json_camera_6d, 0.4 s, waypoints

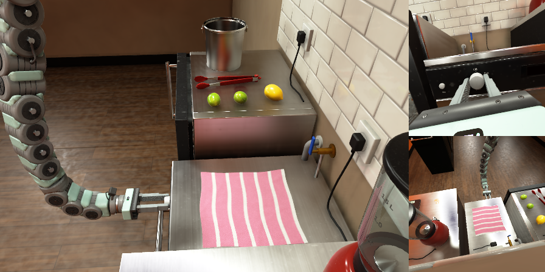R -138 236 1114, 100 -4 4, 5 54 -84, 39. Base. Camera 1517, -1 -79 -61
{"arm": {"position": [-0.138, 0.236, 1.114], "rotation": [-0.014, -0.844, -0.537, 0.055, 0.535, -0.843], "gripper": 0.039}, "base": [0.000, 0.000, 0.000]}

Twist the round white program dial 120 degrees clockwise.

{"arm": {"position": [-0.139, 0.236, 1.114], "rotation": [0.027, -0.255, -0.967, 0.049, 0.966, -0.253], "gripper": 0.000}, "base": [-0.001, 0.000, 0.000]}
